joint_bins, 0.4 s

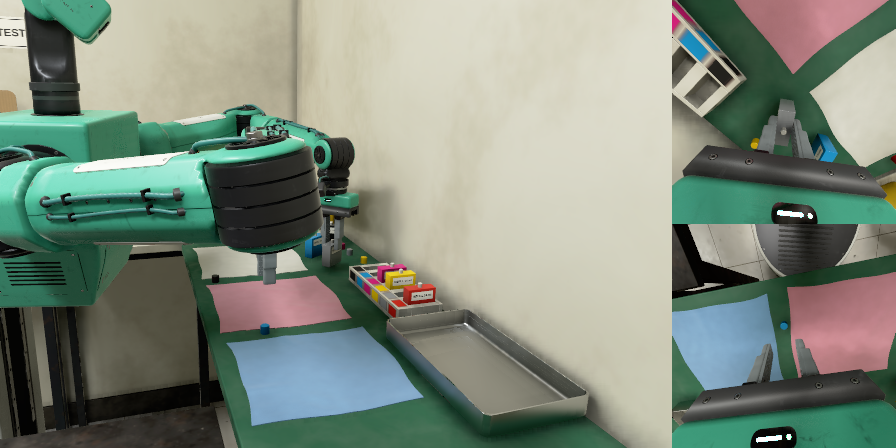R joints 100 36 -90 130 100 -89 80, 401 -99 111, 0 0 -100, -23 97 0, 34. L joints 99 50 -100 110 95 -85 114, 549 236 62, 0 0 -100, -81 58 0, 21. Torso joints 503. Base. Camera 409 -997 428, 12 96 -25, 99 -11 2

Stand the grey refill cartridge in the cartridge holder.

128 128 128 128 127 128 128 79 146 123 138 122 146 109 123 39 129 128 128 128
